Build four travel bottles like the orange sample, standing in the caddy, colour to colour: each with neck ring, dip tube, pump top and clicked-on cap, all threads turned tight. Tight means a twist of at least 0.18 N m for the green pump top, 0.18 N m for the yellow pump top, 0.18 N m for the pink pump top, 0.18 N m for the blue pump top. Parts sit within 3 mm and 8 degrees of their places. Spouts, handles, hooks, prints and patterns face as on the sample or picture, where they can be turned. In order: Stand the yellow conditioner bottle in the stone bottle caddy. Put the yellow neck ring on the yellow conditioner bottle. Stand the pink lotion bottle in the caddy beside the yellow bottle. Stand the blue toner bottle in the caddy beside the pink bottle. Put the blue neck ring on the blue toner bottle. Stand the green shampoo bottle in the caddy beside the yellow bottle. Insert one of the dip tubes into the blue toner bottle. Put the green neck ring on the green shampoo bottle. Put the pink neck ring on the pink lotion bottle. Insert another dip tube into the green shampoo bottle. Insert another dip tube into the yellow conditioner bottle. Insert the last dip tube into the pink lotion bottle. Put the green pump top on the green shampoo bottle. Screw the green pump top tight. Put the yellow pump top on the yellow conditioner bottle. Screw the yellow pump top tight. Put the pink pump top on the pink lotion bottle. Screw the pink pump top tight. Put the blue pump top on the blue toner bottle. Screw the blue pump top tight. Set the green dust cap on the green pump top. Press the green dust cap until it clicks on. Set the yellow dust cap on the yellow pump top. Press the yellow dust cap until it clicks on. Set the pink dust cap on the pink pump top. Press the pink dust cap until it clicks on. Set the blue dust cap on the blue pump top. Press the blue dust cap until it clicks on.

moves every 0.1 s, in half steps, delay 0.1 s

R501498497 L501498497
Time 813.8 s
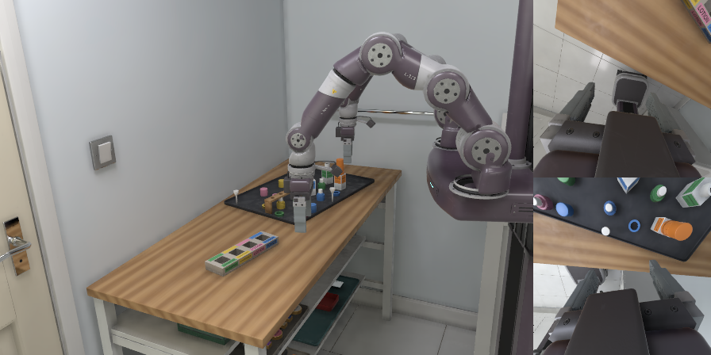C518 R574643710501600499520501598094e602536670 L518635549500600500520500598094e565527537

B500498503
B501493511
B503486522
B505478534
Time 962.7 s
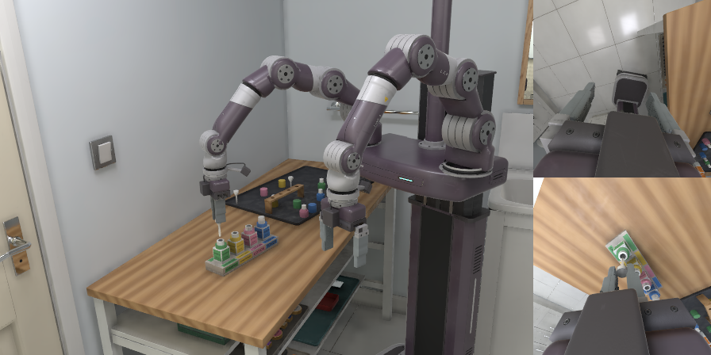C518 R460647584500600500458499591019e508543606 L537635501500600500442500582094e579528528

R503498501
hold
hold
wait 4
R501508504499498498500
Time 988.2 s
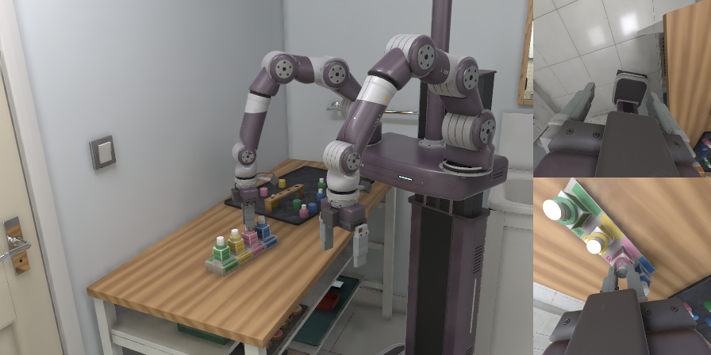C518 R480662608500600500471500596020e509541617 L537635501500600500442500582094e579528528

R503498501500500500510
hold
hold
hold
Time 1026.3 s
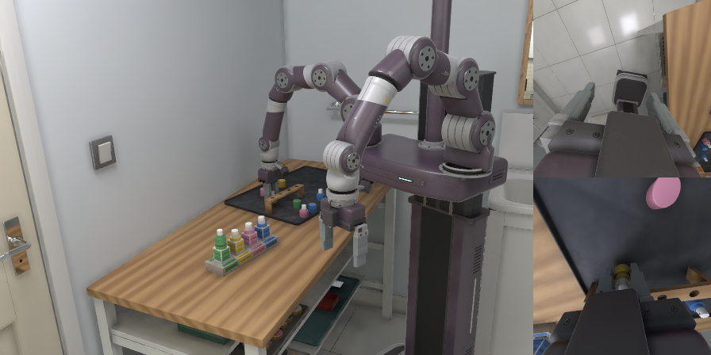C518 R498679704500600500565500576031e520559684 L537635501500600500442500582094e579530528

R502430493500496500500
R496428468500470500500
R489436440500440500500
R484452425499420498500
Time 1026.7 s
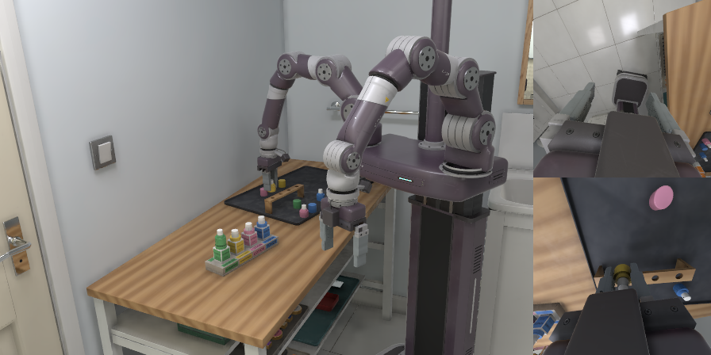C518 R497665699500600501553500585031e522547679 L537635501500600500442500582094e579530528

R481466418499414498500
R479474416497412499500
R481478416498412501500
R483480415498410501500
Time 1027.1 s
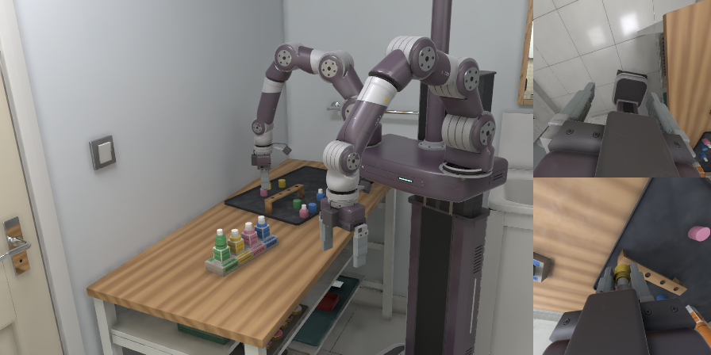C518 R493658682500600500493500600031e520539668 L537635501500600500442500582094e579530528

R483482415500410500500
R481482416500412500500
R481484416500412500500
R481484416498410501500
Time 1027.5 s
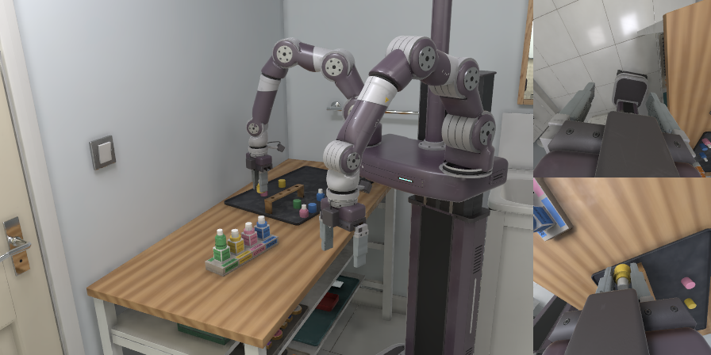C518 R488654663500600501428499570031e518534653 L537635501500600500442500582094e579530528

R481486416498410501500
R481486416500412500500
R481488416500412500500
R480488414499412498500
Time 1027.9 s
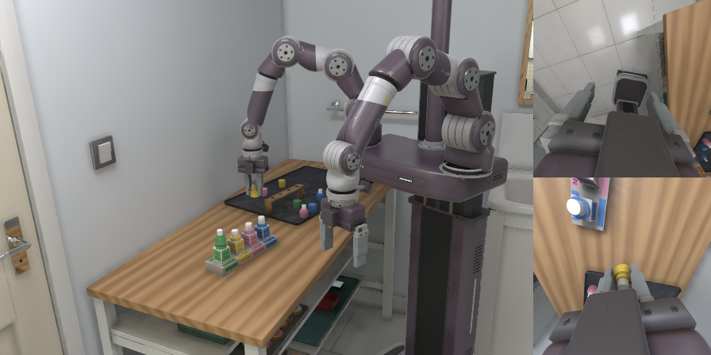C518 R484652647500600501402500520031e517532644 L537635501500600500442500582094e579529528

R480490414497412499500
R481492416498410501500
R481492416498410501500
R481492416500412500500
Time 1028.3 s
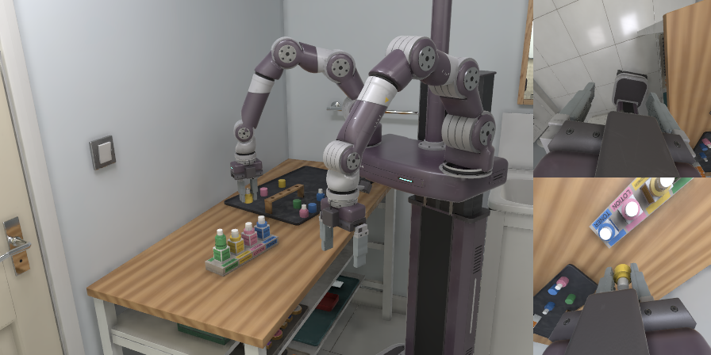C518 R479650630500600501410501456031e515532633 L537635501500600500442500582094e579529528

R481496416500412500500
R481498416498410501500
R481500418498412501500
R484502425498420501500
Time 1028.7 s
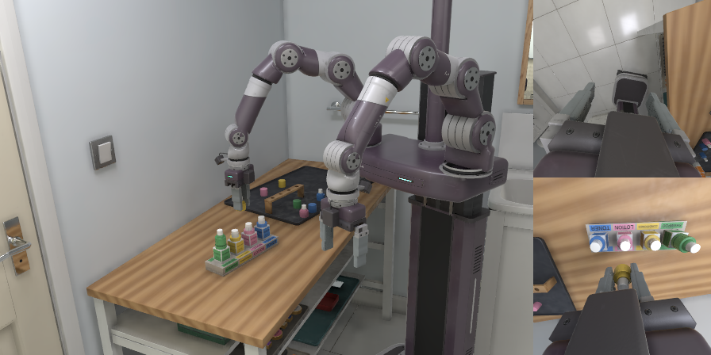C518 R474649610501600501462501408031e514535620 L537635501500600500442500582094e579529528

R485504434498430501500
R489510447498444501500
R491512459498458501500
R496512474498472501500
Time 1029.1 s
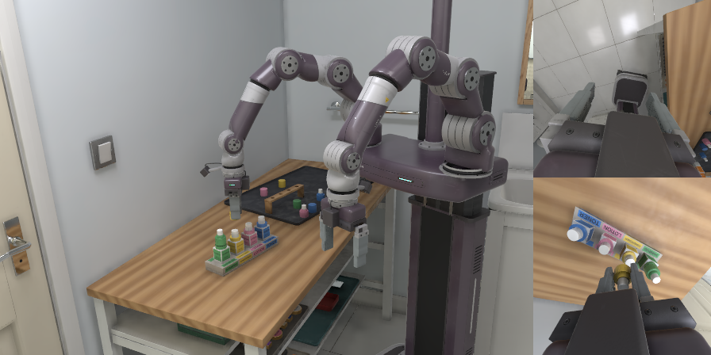C518 R471651599501600500500500400031e513538615 L537635501500600500442500582094e580529528

R498512488500484500500
R501508496
hold
hold
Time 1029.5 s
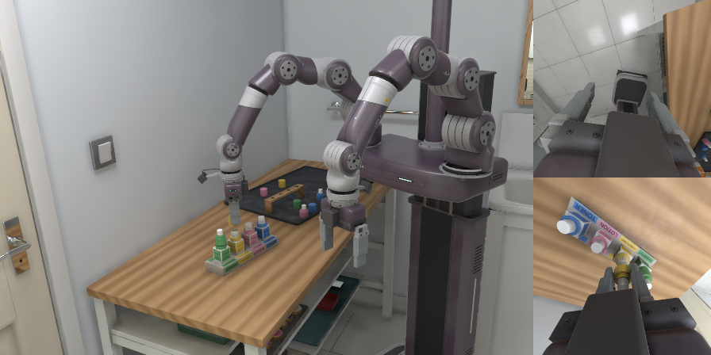C518 R471654597501600500511500401031e511541612 L537635501500600500442500582094e580529528

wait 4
R503504501
R503514501
R502522499
R502526499498500501500
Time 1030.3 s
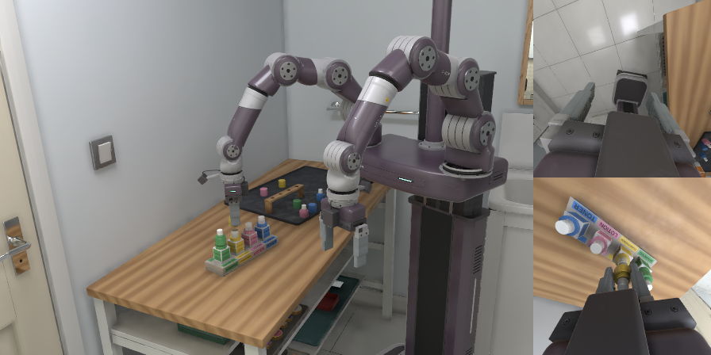C518 R471655597501600500511500401031e511542612 L537635501500600500442500582094e580529528

R503522501
R503516501500502500500
R502510499500516500500
R502506499501530502500
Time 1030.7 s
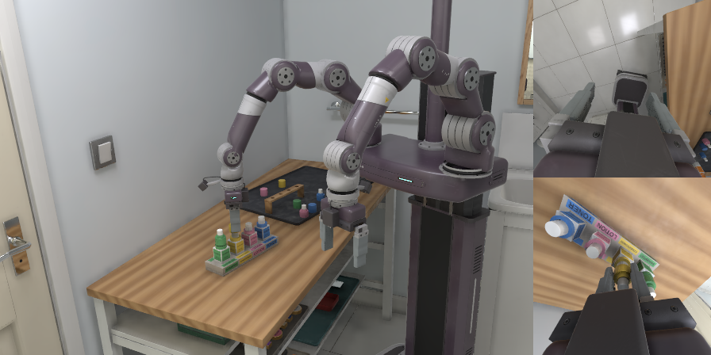C518 R471660597501600500510500400031e509546612 L537635501500600500442500582094e580529528

R502504499501536502500
R502504499500534500500
R502500499500522500500
hold
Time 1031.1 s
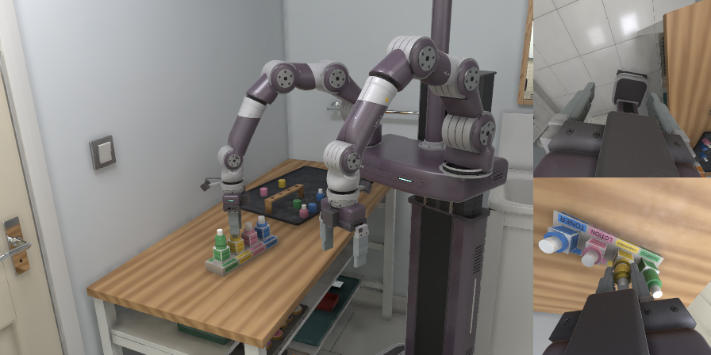C518 R471662596501600500484500401031e509547611 L537635501500600500442500582094e580529528

hold
hold
R501500497498546501500
R499504498498594501500
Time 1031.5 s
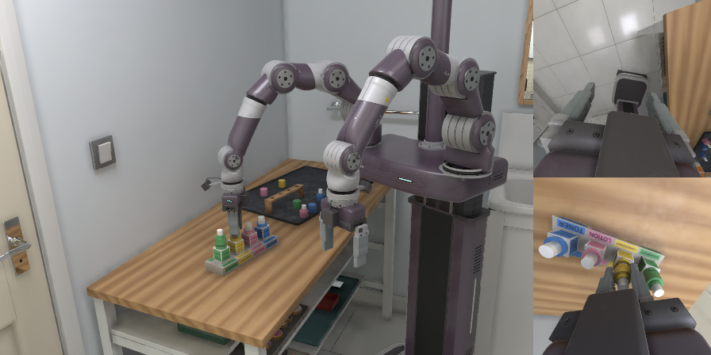C518 R471662596500600500483500401031e509547611 L537635501500600500442500582094e580529528

R499502498499612498500
R499500498499614498500
R497500499500614500500
R497500499500614500500
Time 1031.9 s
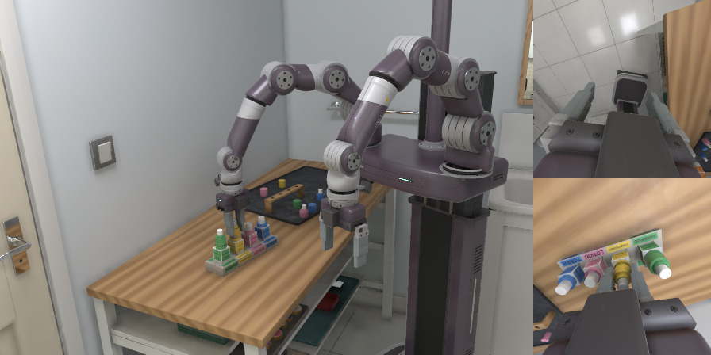C518 R470662596501600499420500440031e508548611 L537635501500600500442500582094e580529528

R497500499500614500500
R498500501500616500500
R497500503500616500500
R497500503500614500500
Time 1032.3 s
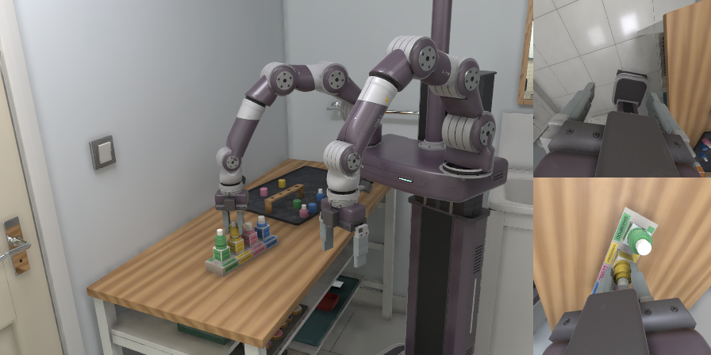C518 R469662595500600500402500520031e508549611 L537635501500600500442500582094e580529528

R499500503500614500500
R499500504498614501500
R500500506498614501500
R500500506500616500500
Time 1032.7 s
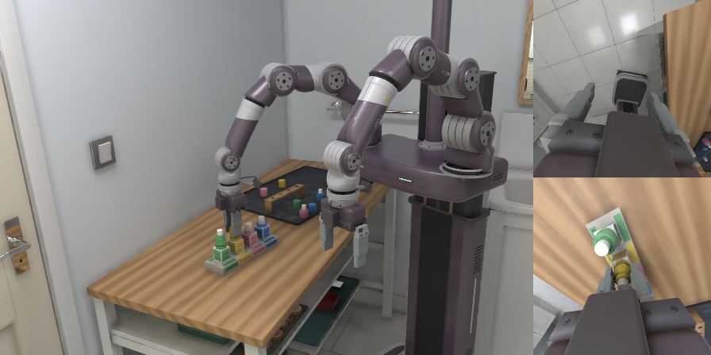C518 R469663596500600500450500586031e508549611 L537635501500600500442500582094e580529528

R501500504500616500500
R501500504500614500500
R504500505500614500500
R504500505498614501500
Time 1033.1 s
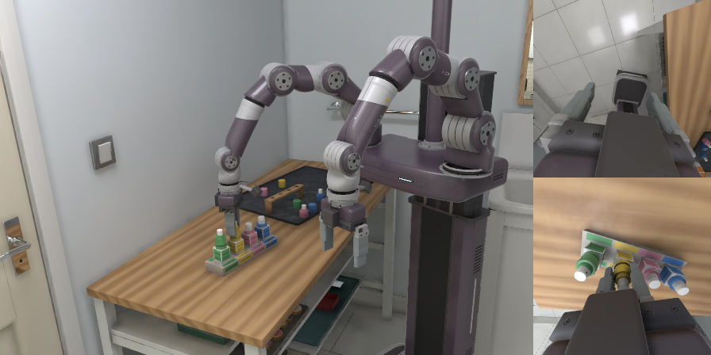C518 R469663597501600500541500591031e508549612 L537635501500600500442500582094e580529528

R506500504498614501500
R505500503500614500500
R504500501500616500500
R504500501500614500500
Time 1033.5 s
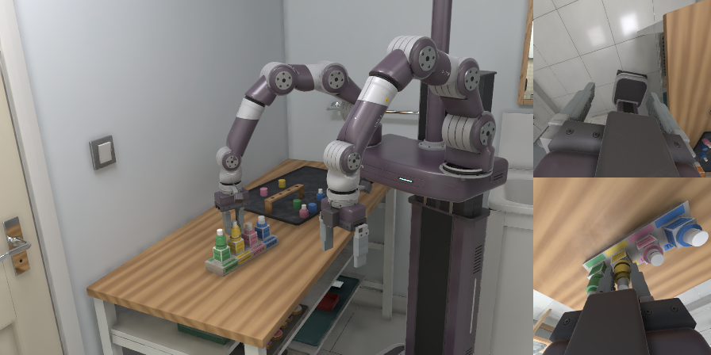C518 R469663597500600500592500539031e508548612 L537635501500600500442500582094e580529528

R504500501500614500500
R504500501500614500500
R506500498500614500500
R504500499500608500510
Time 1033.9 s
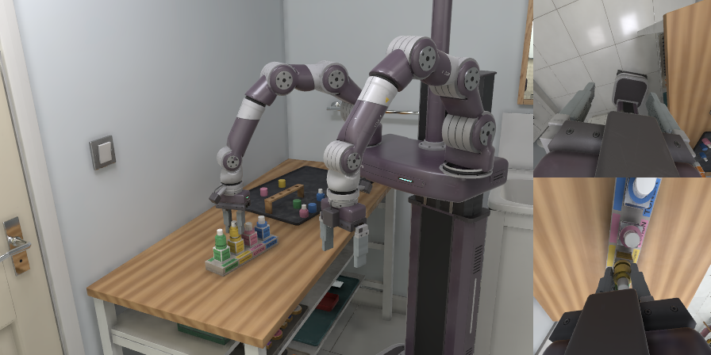C518 R470663597501600500590499457031e508548612 L537635501500600500442500582094e580529528

R504500499500568500507
R502498499500518500500
R499496498501454502500
R499496498501406502500
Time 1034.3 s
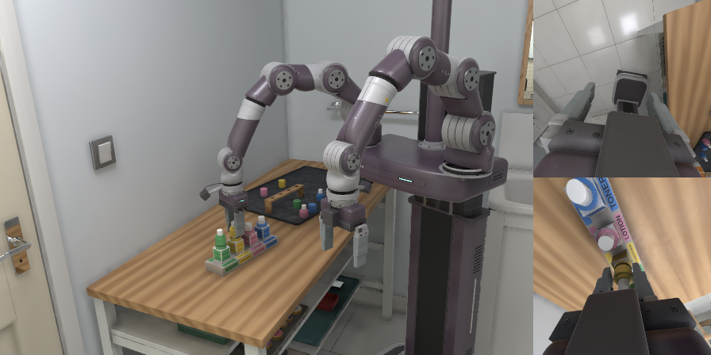C518 R470663597501600500559499419038e508548612 L537635501500600500442500582094e580529528

R499498496501384502500
R497498497500380500500
R497498499500378500500
R501498502501378502500
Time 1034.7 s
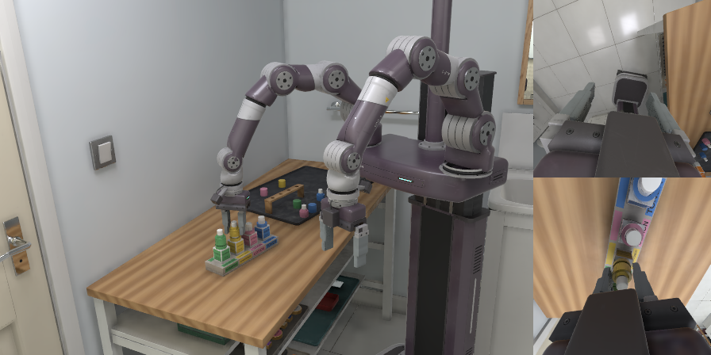C518 R470663596500600500599500484038e508549611 L537635501500600500442500582094e580529528

R503498501501380502500
R503498501500380500500
R502498499502380499500
R502498499502380499500
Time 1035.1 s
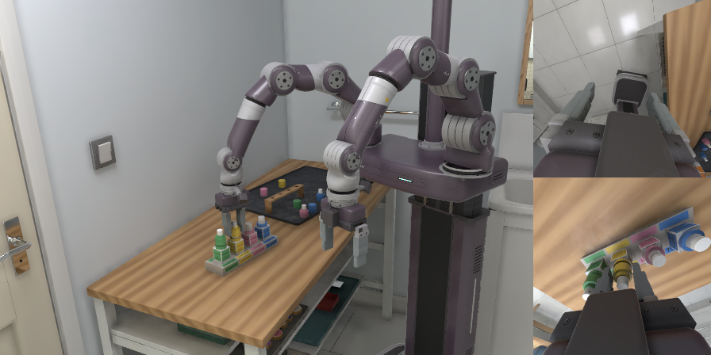C518 R470663596500600500575500567038e508549611 L537635501500600500442500582094e580529528

R502498499500378500500
R503498501500378500500
R503498501501380502500
R503498501501380502500
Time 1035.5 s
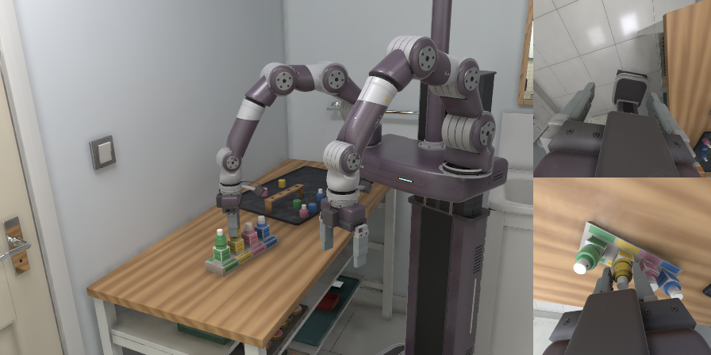C518 R469663596500600500495500600038e508549611 L537635501500600500442500582094e580529528

R503498501502378499500
R503498501502378499500
R502498499501380502500
R502498499501380502500
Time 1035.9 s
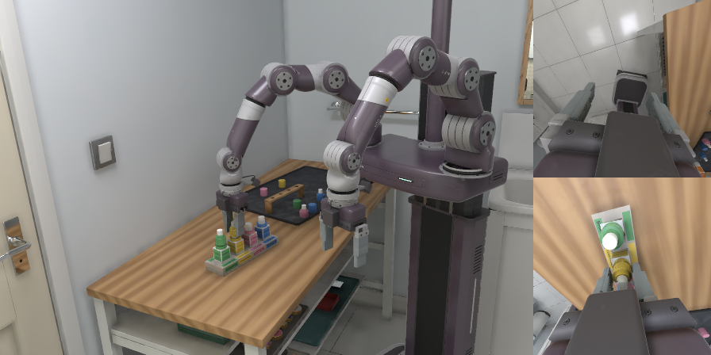C518 R470663596500600500419500558038e508549611 L537635501500600500442500582094e580529528

R503498501500380500500
R503498501502378499500
R501498502501378502500
R502498499501380502500
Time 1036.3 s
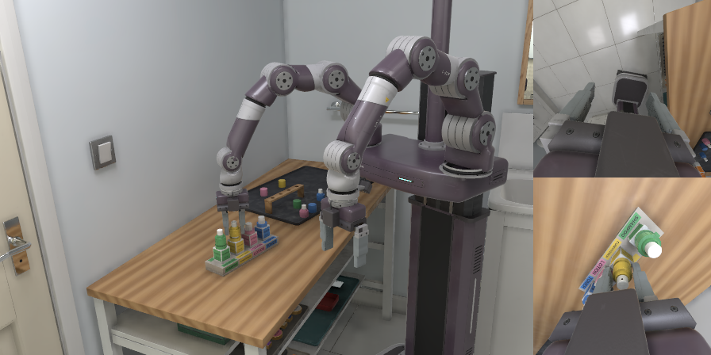C518 R470663596500600500404500474038e508549611 L537635501500600500442500582094e580529528

R503498501501380502500
R503498501503380501500
R503498501502380499500
R502498499500386500487
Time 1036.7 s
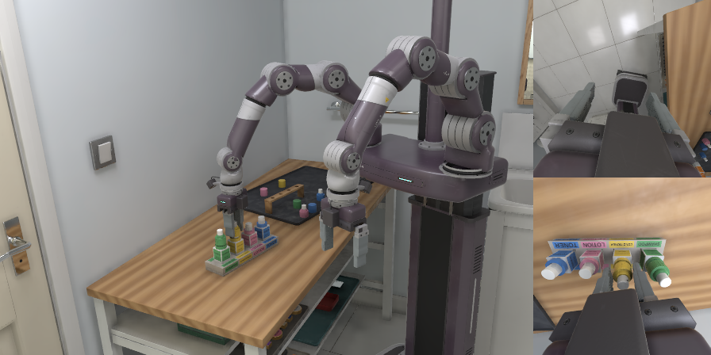C518 R470663597500600500460500408038e508549611 L537635501500600500442500582094e580529528

R502498499500428500500
hold
hold
hold
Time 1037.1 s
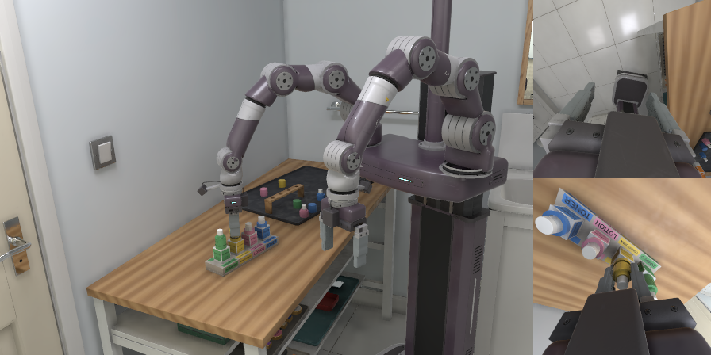C518 R470663596500600500513500401031e508549611 L537635501500600500442500582094e580529528

hold
R501498502498548501490
R501498502498598501500
R503498501500620500500
R502498499500620500500
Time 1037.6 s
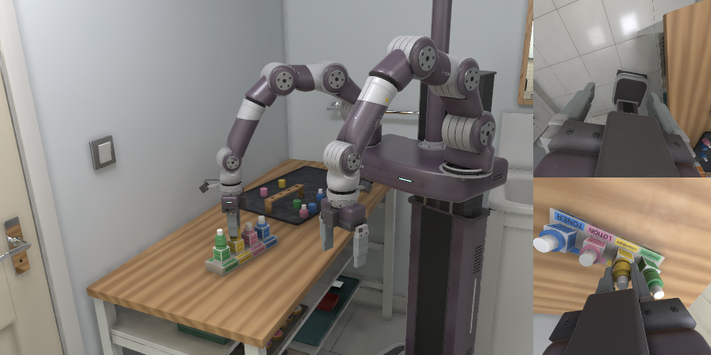C518 R470663597500600500467500406031e508549611 L537635501500600500442500582094e580529528

R502500499500620500500
R502500499498620501500
R500498500498622501500
R500498500498622501500
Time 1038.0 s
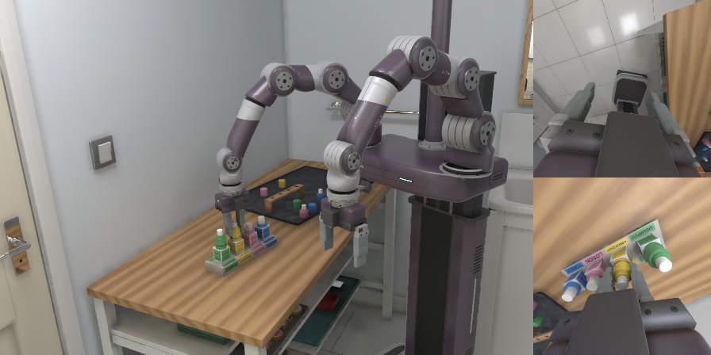C518 R470663597500600500410501455031e508549611 L537635501500600500442500582094e580529528

R500498500498622501500
R500498500499620503500
R500498500499620503500
R500498500498622501500
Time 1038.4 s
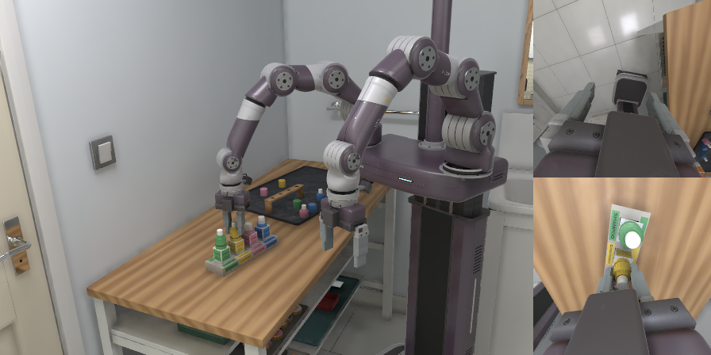C518 R470663596500600500414500552031e508549611 L537635501500600500442500582094e580529528

R500498500498622501500
R500498500500620500500
R500498500500620500500
R500498500499622503500
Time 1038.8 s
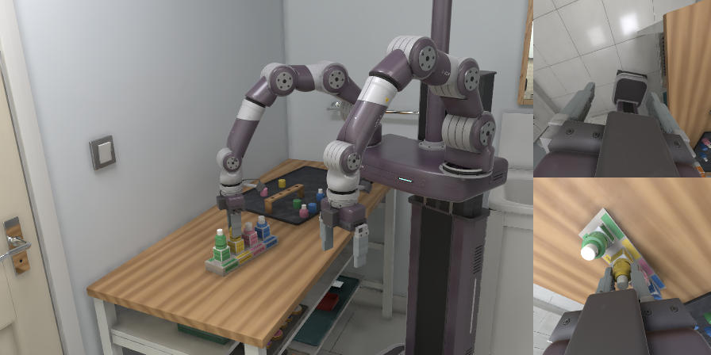C518 R470663596501600500476500597031e508549611 L537635501500600500442500582094e580529528

R501500502499622503500
R503498501498620501500
R502498499498620501500
R500500500500620500500
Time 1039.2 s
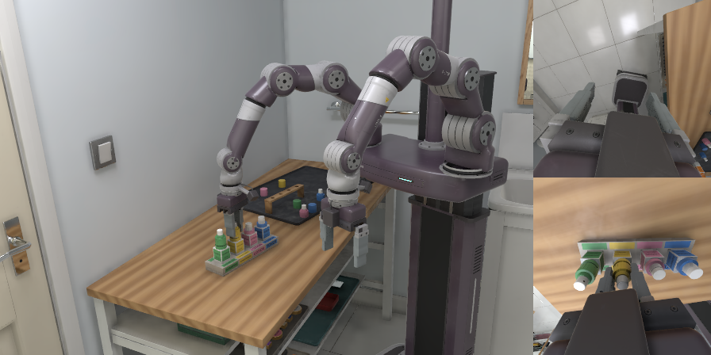C518 R470663596500600500560500580031e508549611 L537635501500600500442500582094e580529528

R500500500498622501500
R500498500498622501500
R500498500499622503500
R500498500499620503500
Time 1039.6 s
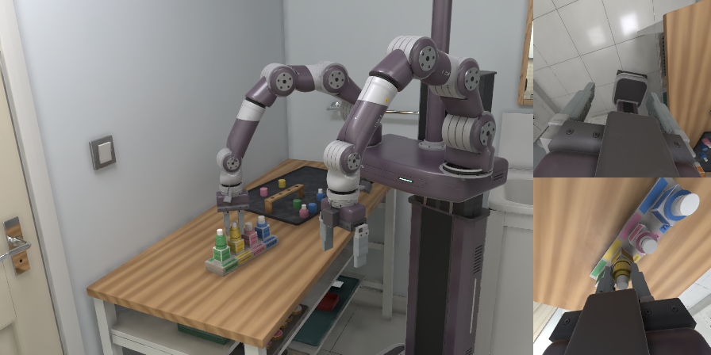C518 R470663596501600500600499503031e508549611 L537635501500600500442500582094e580529528

R502498499498620501500
R500498500498612501510
R500498500500572500507
R503500501501520502500
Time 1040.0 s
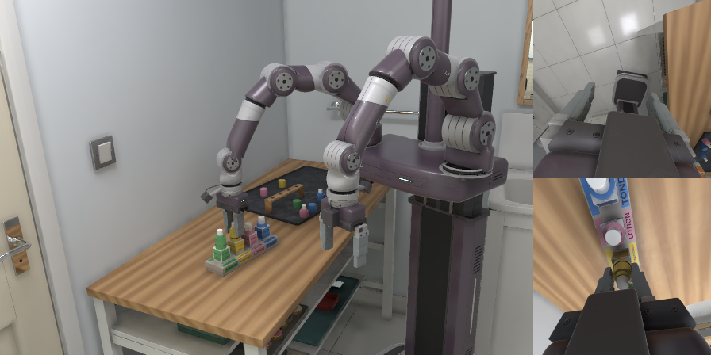C518 R469663596500600500567500426041e508549611 L537635501500600500442500582094e580529528

R504498501501458502500
R504498501500412500500
R503498501500392500500
R501498502500390500500
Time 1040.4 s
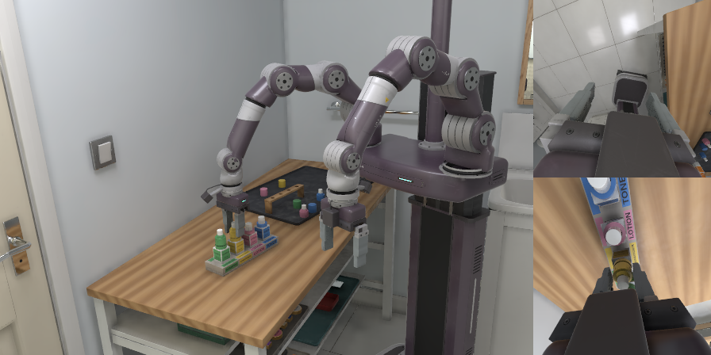C518 R470664596500600500581500441038e508549611 L537635501500600500442500582094e580529528

R502498499501390502500
R502498499501388502500
R503498501502388499500
R503498501502390499500
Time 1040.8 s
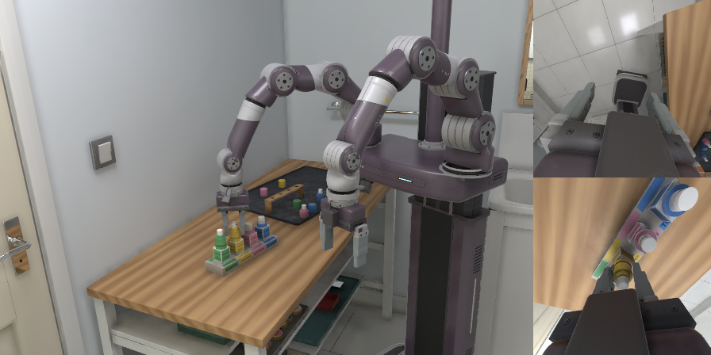C518 R469664596499600500598501519038e508549611 L537635501500600500442500582094e580529528

R502498499500390500500
R502498499500396500486
R503498501500434500500
R503498501500476500500
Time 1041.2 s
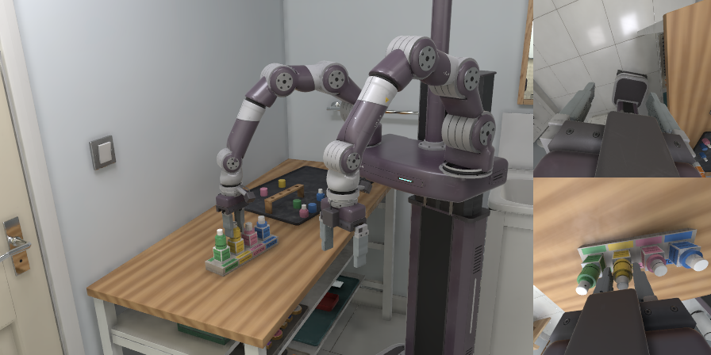C518 R470664596500600500555500583031e508549611 L537635501500600500442500582094e580529528

hold
R501498502500508500500
R501498502500546500490
R503498501500586500500
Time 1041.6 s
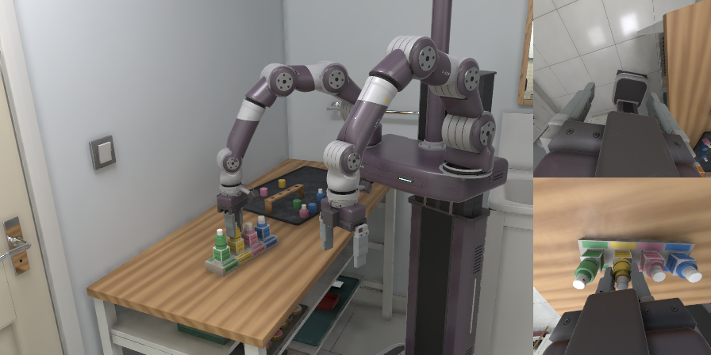C518 R470664596500600500551500586031e508549612 L537635501500600500442500582094e580529528

R503498501500606500500
R503500501500610500500
R502500499500612500500
R502498499500612500500
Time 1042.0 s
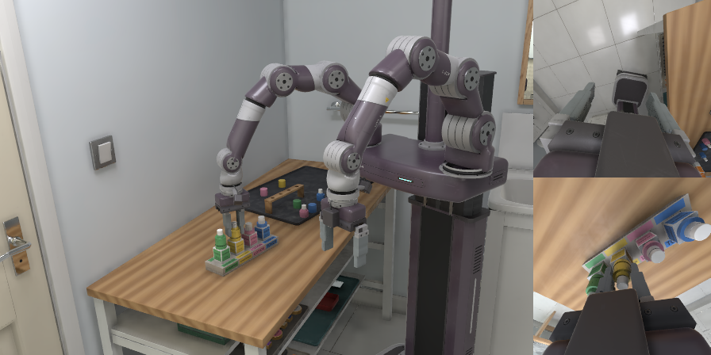C518 R470664596500600500597500526031e508549611 L537635501500600500442500582094e580529528

R502498499498612501500
R500498500498610501500
R500498500498610501500
R500498500498604501500
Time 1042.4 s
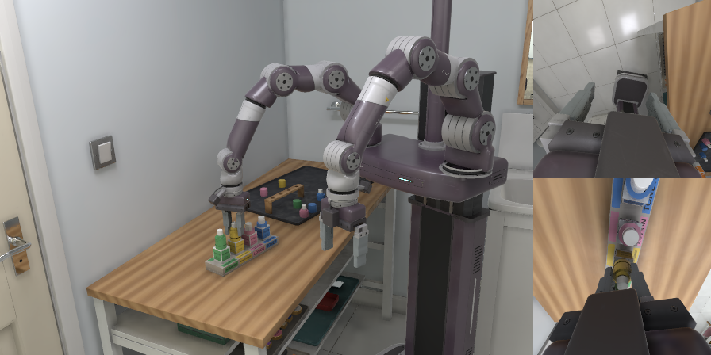C518 R470664596500600500590500456031e508549611 L537635501500600500442500582094e580529528

R502498499499566503500
R502498499501526502500
hold
hold
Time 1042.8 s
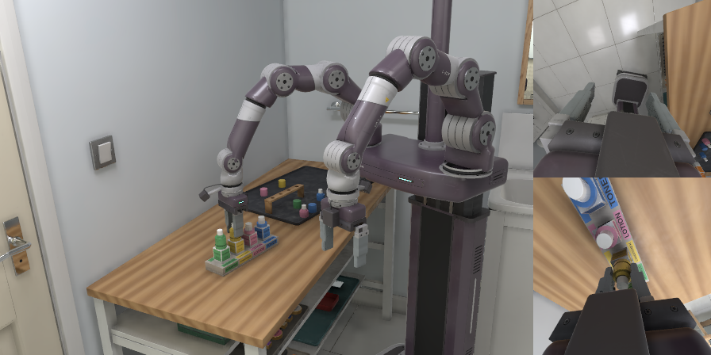C518 R470664596500600501558501418031e508549611 L537635501500600500442500582094e580529528

R500498500498500501510
R500498500498500501509
hold
hold
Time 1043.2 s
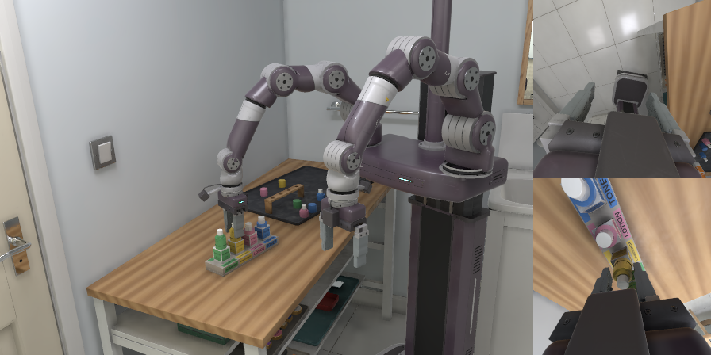C518 R469664596500600500558500418040e508549611 L537635501500600500442500582094e580529528

hold
hold
R503498501500500500497
R503498501500500500497
R503498501500476500500
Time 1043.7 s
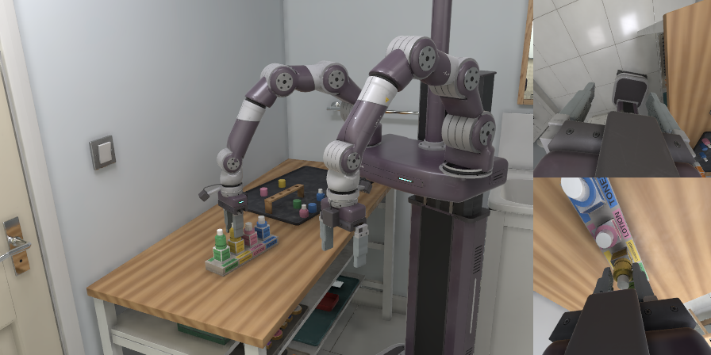C518 R469664596500600500557500418037e508549611 L537635501500600500442500582094e580529528

R503498501500430500500
R502498499500398500500
R502498499501388502500
R502498499501386502500
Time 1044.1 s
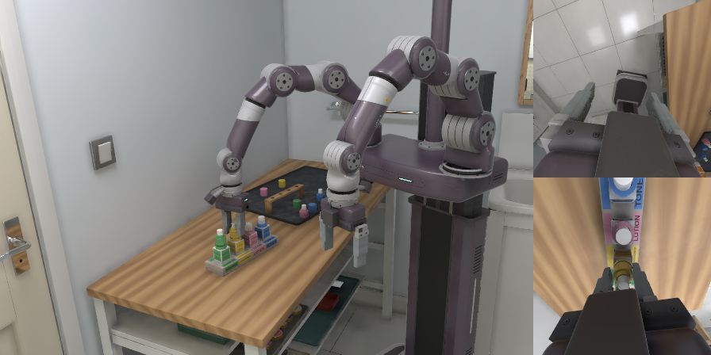C518 R469664596500600500595500469037e508549611 L537635501500600500442500582094e580529528

R503498501502386499500
R503498501502386499500
R503498501500386500500
R502498499500386500500
